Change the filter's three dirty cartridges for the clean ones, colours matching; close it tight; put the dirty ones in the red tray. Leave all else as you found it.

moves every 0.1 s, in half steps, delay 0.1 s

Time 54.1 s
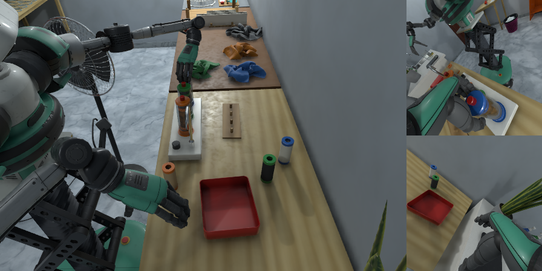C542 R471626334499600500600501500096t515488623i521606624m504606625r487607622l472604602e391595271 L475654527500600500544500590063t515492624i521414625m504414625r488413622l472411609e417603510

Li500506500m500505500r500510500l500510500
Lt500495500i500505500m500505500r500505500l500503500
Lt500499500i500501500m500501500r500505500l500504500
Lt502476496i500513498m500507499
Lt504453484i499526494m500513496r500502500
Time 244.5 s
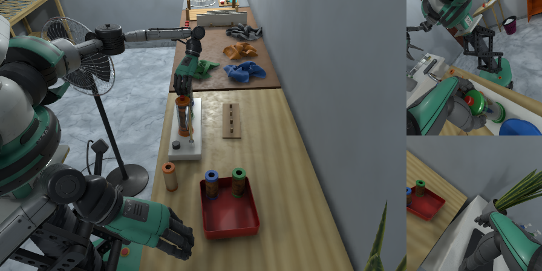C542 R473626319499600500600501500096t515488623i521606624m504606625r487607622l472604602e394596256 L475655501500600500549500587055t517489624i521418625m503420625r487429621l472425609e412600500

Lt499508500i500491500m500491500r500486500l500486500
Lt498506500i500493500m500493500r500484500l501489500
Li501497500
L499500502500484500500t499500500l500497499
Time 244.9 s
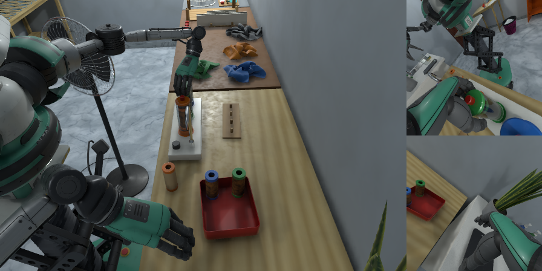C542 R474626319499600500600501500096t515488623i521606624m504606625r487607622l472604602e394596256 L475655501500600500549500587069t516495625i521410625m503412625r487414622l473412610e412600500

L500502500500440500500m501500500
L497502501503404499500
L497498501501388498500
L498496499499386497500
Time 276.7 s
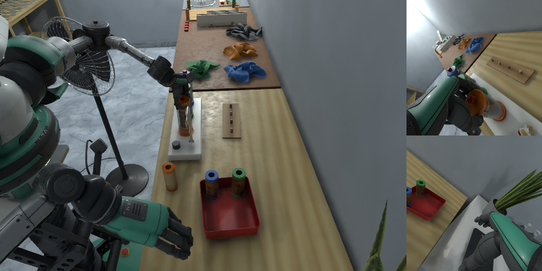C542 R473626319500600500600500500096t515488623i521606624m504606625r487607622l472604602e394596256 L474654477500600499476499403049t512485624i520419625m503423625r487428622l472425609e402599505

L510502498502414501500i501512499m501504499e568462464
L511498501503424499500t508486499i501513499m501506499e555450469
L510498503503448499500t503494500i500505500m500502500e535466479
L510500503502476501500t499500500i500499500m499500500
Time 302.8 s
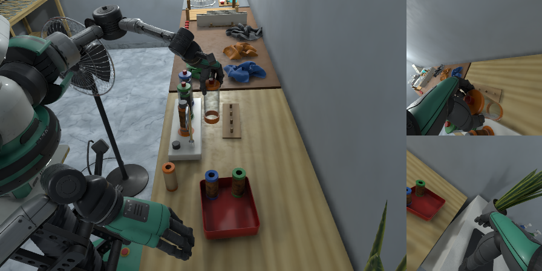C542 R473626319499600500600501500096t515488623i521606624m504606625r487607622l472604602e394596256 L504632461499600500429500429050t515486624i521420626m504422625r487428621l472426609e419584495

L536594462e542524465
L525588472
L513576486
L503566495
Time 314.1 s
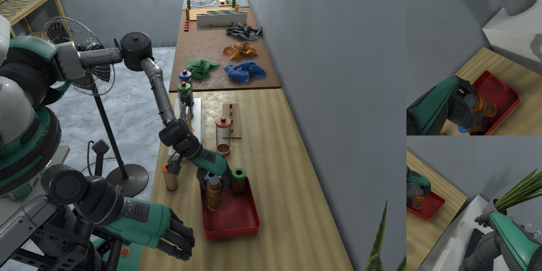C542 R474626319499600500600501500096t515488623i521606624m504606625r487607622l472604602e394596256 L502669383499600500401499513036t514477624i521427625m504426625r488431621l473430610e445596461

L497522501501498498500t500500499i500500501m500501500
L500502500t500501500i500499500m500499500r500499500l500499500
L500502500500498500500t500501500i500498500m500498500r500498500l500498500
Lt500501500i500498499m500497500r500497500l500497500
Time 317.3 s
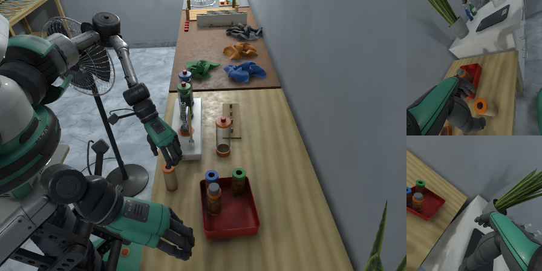C542 R474626319499600500600501500096t515488623i521606624m504606625r487607622l472604602e394595256 L462663410500600500429500571061t515492624i521415625m504415625r487414622l473413610e411591501

hold
hold
L511512501
L521528502
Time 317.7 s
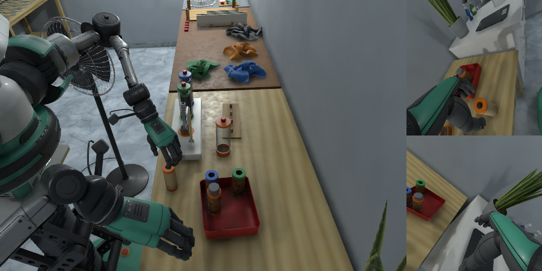C542 R474626319499600500600501500096t515488623i521606624m504606625r487607622l472604602e394595256 L462663410500600500429500571061t515492624i521415625m504415625r487414622l473413610e411591501

L517538502
L509542500t500497500i500503500m500503500r500503500l500499499
L502542501t500494500i500505500m500505500r500505500l500501499
L498536499m500505500r500505500l500500499
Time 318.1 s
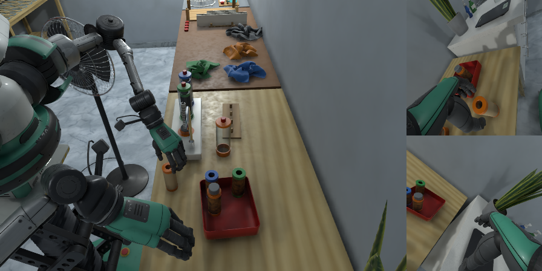C542 R474626319499600500600501500096t515488623i521606624m504606625r487607622l472604602e394595256 L465671410500600500429499571061t515491624i521416625m504415625r487415622l473414610e414594500

L498522499t500494500m500502500l499503499
Lt500499500m500501500l499495499
Lt500494500i500504500m500503500l499500498
Lt500499500i500503500r500503500l500498499
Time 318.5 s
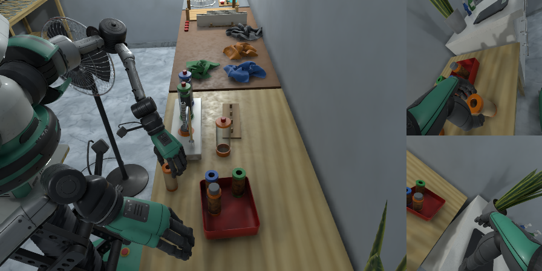C542 R474626319499600500600501500096t515488623i521606624m504606625r487607622l472604602e394595256 L465676410500600500429500571050t515485624i521420625m504420625r488420622l472415610e415596499

Lt500493500i500508500m500508500r500508500l500506499
Lt500496500i500505500m500505500r500510500l500510500
Li500505500m500505500r500505500l500511500
Lt500500499i500501500m500501500r500505500l500509500
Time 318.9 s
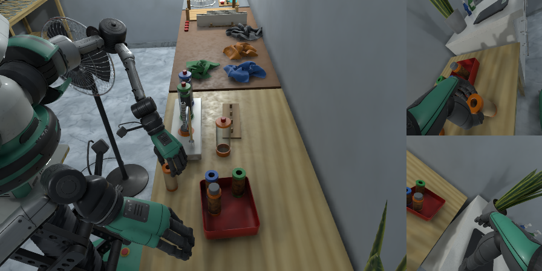C542 R474626319499600500600501500096t515488623i521606624m504606625r487607622l472604602e394595256 L465676410500600500429500571040t515481624i521426626m504426626r488426622l472421609e415596499

Lt501490498i500506499m500502499
Lt502480496i499511498m500505499r500503500
Lt502474494i499514497m500506498
Lt502476494
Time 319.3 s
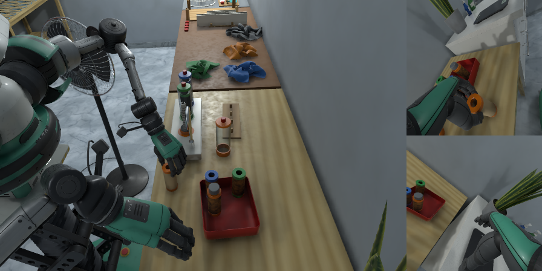C542 R474626319499600500600501500096t515488623i521606624m504606625r487607622l472604602e394595256 L465676410500600500429500571037t515479624i521427626m504428625r488431622l472430609e415596499

Lt502476493i500517496m500509497r500503500l500503500
hold
Lr500502500
Li499517496m501508498
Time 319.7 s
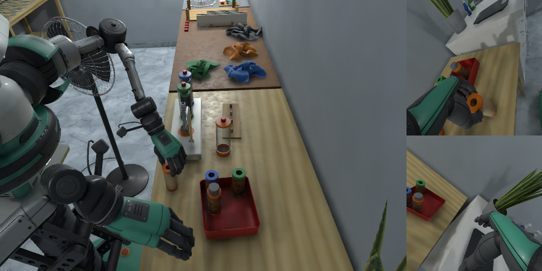C542 R474626319499600500600501500096t515488623i521606624m504606625r487607622l472604602e394595256 L465676410500600500429500571035t515478624i522426626m504428625r488434622l472432609e415596499

hold
hold
hold
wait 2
L500470500500496500500
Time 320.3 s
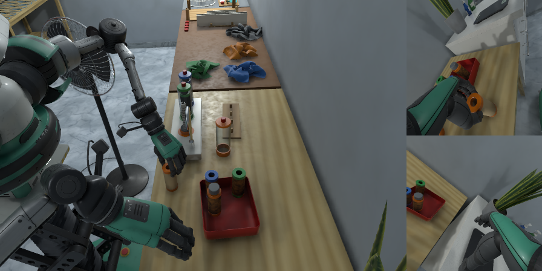C542 R474626319499600500600501500096t515488623i521606624m504606625r487607622l472604602e394595256 L465676410500600500429500571035t515478624i522426626m504428625r488434622l472432609e415596499

L500438500500492500500e489474508
L502410501500488500500e483466512
L502396505500482500500e479466512
L504388511500478500500e477466511
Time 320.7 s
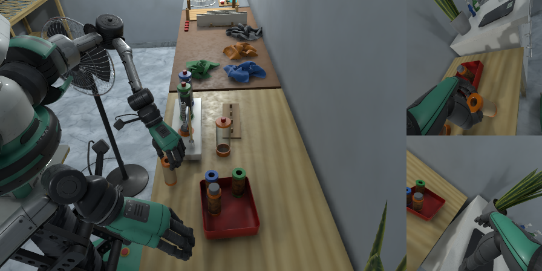C542 R474626319499600500600501500096t515488623i521606624m504606625r487607622l472604602e394596256 L465665410500600500426500567035t515478624i522426626m504428625r488434622l472433609e413592500

L503388517500476500500e477468511
L505390522500478500500e473472509
L508390529500478500500t503476494e473472509
L508396537502476501500e473474509
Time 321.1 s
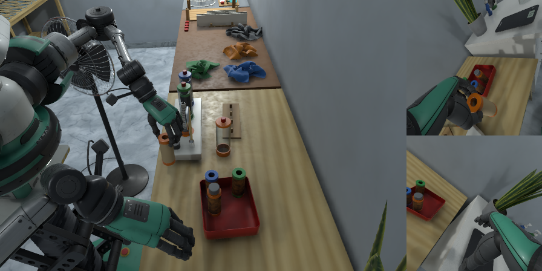C542 R474626319499600500600501500096t515488623i521606624m504606625r487607622l472604602e394596256 L466642413500600500416500554035t515478624i522426626m504428625r488434622l472433609e407585503

L511398545502476501500
L513404555500478500500
L515410565500478500500
L516420577500476500500
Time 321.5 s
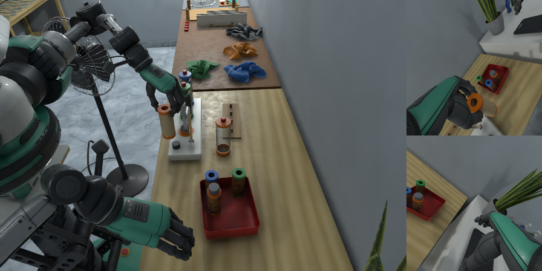C542 R474626319499600500600501500096t515488623i521606624m504606625r487607622l472604602e394596256 L468620423500600500408500539035t515478624i522426626m504428625r488434622l472433609e401582505

L518432587502478501500
L520452596502478501500
L523468604502478501500
L522490606500476500500
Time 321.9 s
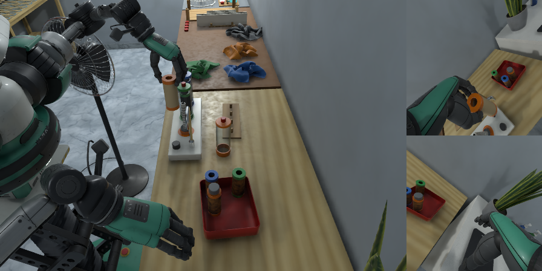C542 R474626319499600500600501500096t515488623i521606624m504606625r487607622l472604602e394596256 L471606441500600500403500523035t515478624i522426626m504428625r488434622l472433609e393583508

L522508606500476500500
L522528602502478501500
L520544596502478501500
L518560587501478498500
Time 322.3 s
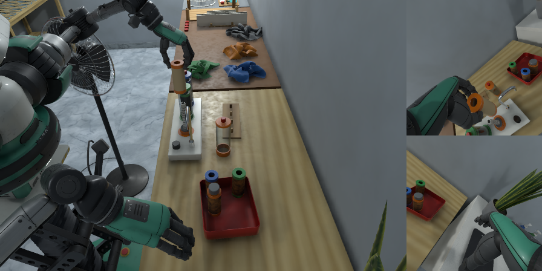C542 R474626319499600500600501500096t515488623i521606624m504606625r487607622l472604602e394596256 L477609466499600500400499505035t515478624i522426626m504428625r488434622l472433609e384590510

L514570576501478498500
L510570558502480501500
L507558541502484501500
L503534521501492498500t504476493
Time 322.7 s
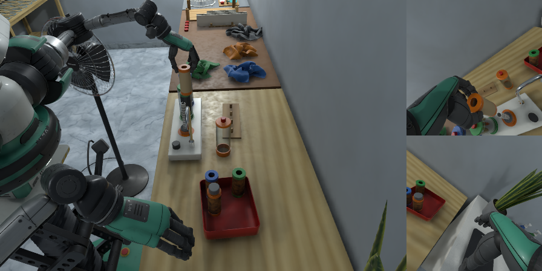C542 R474626319499600500600501500096t515488623i521606624m504606625r487607622l472604602e394596256 L479623481499600500401499489035t515478624i522426626m504428625r488434622l472433609e379593510

hold
hold
L501498498
L497500496503500499500
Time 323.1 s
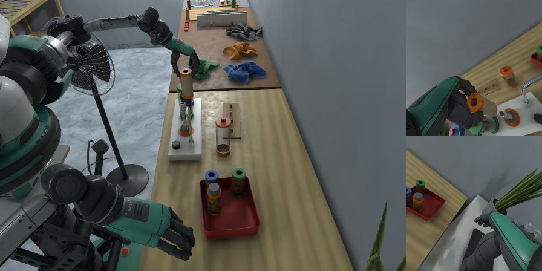C542 R474626319499600500600501500096t515488623i521606624m504606625r487607622l472604602e394596256 L480626482500600500401500487035t516478624i522426626m504428625r488434622l472433609e378593510

L486504482510500494500
L473506465517500488500
L465508457519500485500
L464510456521500484500
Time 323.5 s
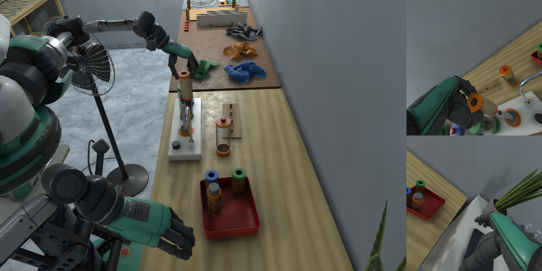C542 R474626319499600500600501500096t515488623i521606624m504606625r487607622l472604602e394596256 L477627479504600506401505487035t516478624i522426626m504428625r488434622l472433609e375594510

L464512456521500484500
L467510457519500485500
L481512475512500490500
L495510493t501476493i498518496
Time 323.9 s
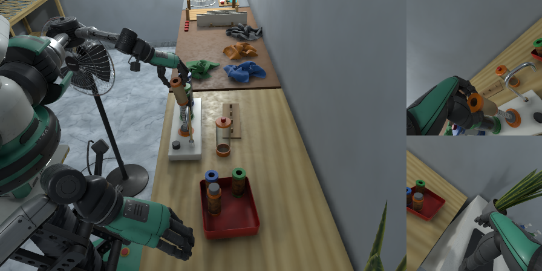C542 R474626319499600500600501500096t515488623i521606624m504606625r487607622l472604602e394596256 L470630470516596521402519489035t516478624i522426626m504429625r488434622l472433609e371595510

L503508504
L505502507
L506500510
L508498511499500502500
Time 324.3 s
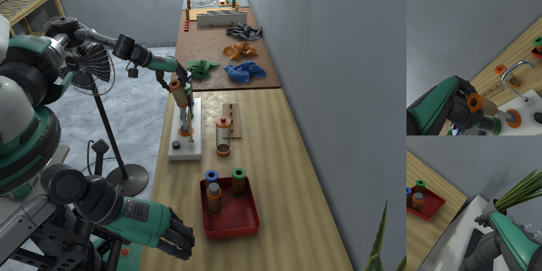C542 R474626319499600500600501500096t515488623i521606624m504606625r487607622l472604602e394596256 L470631470518596523403521489035t516478624i521426626m504428625r488434622l472433609e371596510

L514496518488500510500
L519494525477500520500
L520496527472500522500
L519498525473500518500
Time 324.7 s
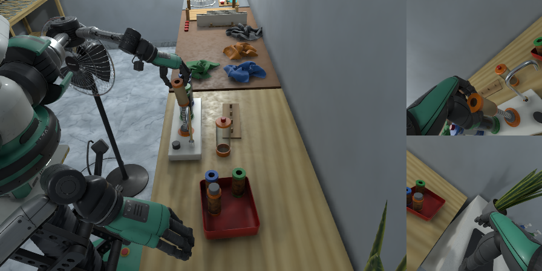C542 R474626319499600500600501500096t515488623i521606624m504606625r487607622l472604602e394596256 L473631474508599512401510487035t516478624i521426626m504428625r488434622l472433609e373595510

L513500515480500513500
L505502504489500508500
L500504500
L498504499
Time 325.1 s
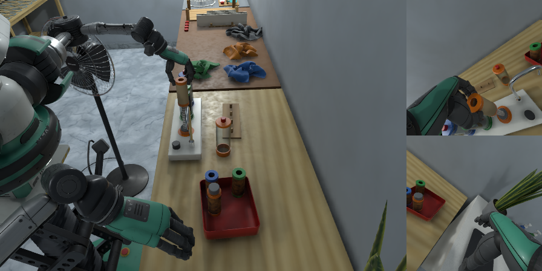C542 R474626319499600500600501500096t515488623i521606624m504606625r487607622l472604602e394596256 L475632477500600500401500487035t516478624i521426626m504428625r488434622l472433609e375594510

hold
Lt500476494
hold
hold
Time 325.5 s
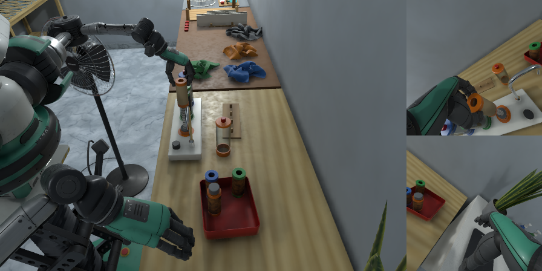C542 R474626319499600500600501500096t515488623i521606624m504606625r487607622l472604602e394596256 L475632476500600500401500487035t515478624i521427626m504428625r488434622l472433609e375594510

L498526499
L498556499
L497572501t503477494i500516496
L497576501
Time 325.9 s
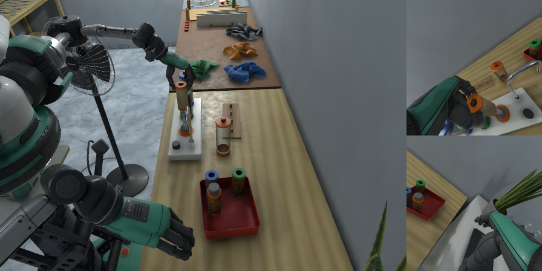C542 R474626319499600500600501500096t515488623i521606624m504606625r487607622l472604602e394596256 L475640476500600500401500487035t514478624i521427626m504428625r488434622l472433609e374595510

L498576499t503478494i499515496m501507498
L498574499
L498562499
L498548499t502482496i499512498m500505499
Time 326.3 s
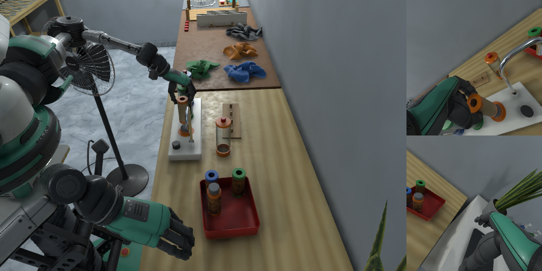C542 R474626319499600500600501500096t515488623i521606624m504606625r487607622l472604602e394596256 L475654477500600500401500487036t514478624i521427626m504428625r488434622l472433609e374595510

L500526500t501494499i500504499m500502499
L500508500500498500500t500501500i500499500m500499500l500499500
Lt500501500i500499500m500499500r500498500l500498500
Lt500501500i500498500m500498500r500497500l500497500
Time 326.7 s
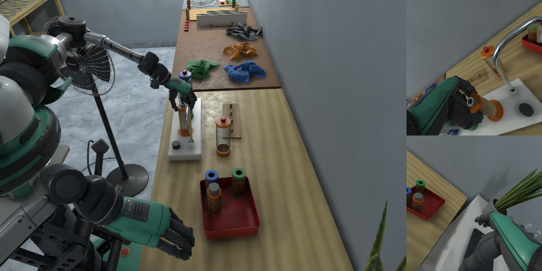C542 R474626319499600500600501500096t515488623i521606624m504606625r487607622l472604602e394596256 L475661477500600500401500486038t514480624i521426626m504428625r488434622l472432609e376595510

Lt500502500i500498500m500497500r500496500l500497500
Lt500506500i500495500m500494500r500493500l500493500
Lt501509500i500492500m500491500r500486500l500485500
Lt501507500i500494500m500494500
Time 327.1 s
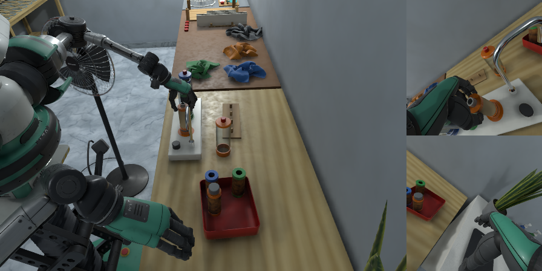C542 R474626319499600500600501500096t515488623i521606624m504606625r487607622l472604602e394596256 L475661476500600500401500486044t514483625i521423626m504424625r488430622l472428609e376595510

Lt501503500
Lm500499500r500497500
L500486500t500498500i500502500m500502500r500501500l500502500
L500460500
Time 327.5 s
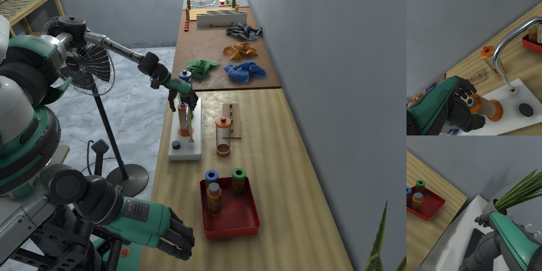C542 R474626319499600500600501500096t515488623i521606624m504606625r487607622l472604602e394596256 L475661476500600500401500486056t515489625i521417626m504418626r487418622l472415609e376595510

L502436496
L505420485
L510418465
L518422440
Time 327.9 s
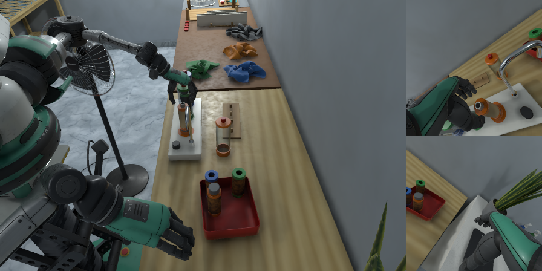C542 R473626319499600500600501500096t515488623i521606624m504606625r487607622l472604602e394596256 L475647474500600500401500486053t515487625i521419626m504420626r488419622l472417610e376594510

L525432421
L528440411e582476491
Re499494497 L528450405e588466483
L530456401
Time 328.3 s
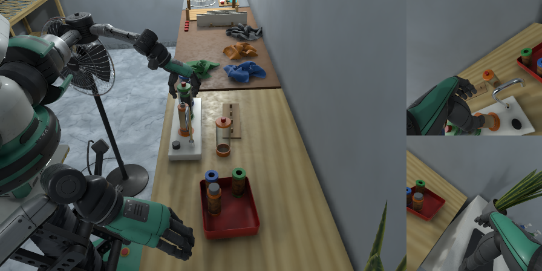C542 R474626319499600500600501500096t515488623i521606624m504606625r487607622l472604602e394595256 L480635460499600500401499486053t515487625i521419626m504420626r488419622l472417610e388591509

L530468401
L530474397
L531484395
L531492395e586468442
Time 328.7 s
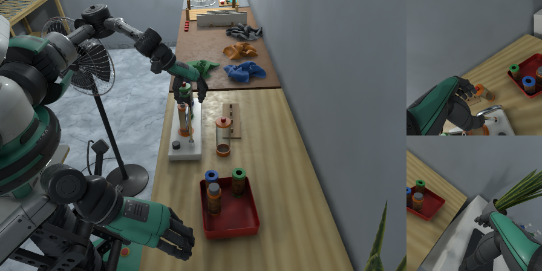C542 R474626319499600500600501500096t515488623i521606624m504606625r487607622l472604602e394595256 L487627436499600500401499486053t515487625i521419626m504420626r488419622l472417610e413582499

L531502395
L530514397
L529528399499502497500
L529538403e565500421
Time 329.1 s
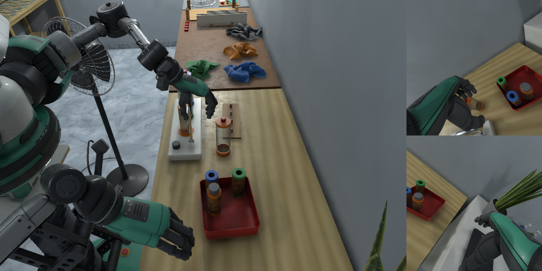C542 R474626319499600500600501500096t515488623i521606624m504606625r487607622l472604602e394595256 L493627416499600500401499486053t515487625i521419626m504420626r488419622l472417610e427579488

L527550408
L523564416
L521574424
L519582434
